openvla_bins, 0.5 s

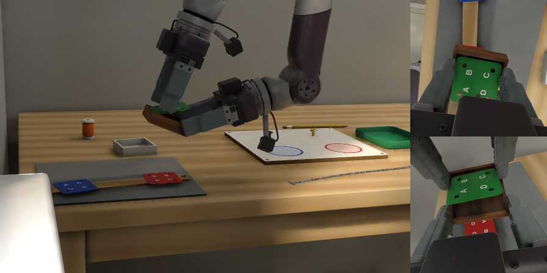R -36 -26 1068, -93 32 -17, -25 -23 94, 71. L -70 -63 1048, -38 92 13, -27 -24 93, 59. Camera 335, 3 -97 -24

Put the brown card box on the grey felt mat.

128 128 128 128 128 128 165 124 134 128 128 128 128 144
